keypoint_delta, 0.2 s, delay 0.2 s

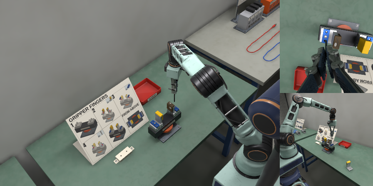R 112 1149 1082, 0 100 -1, -37 -1 -93, 4. Base. Camera 1426, -4 73 68, 100 6 0

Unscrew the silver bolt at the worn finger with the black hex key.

R501524501500500495503500504
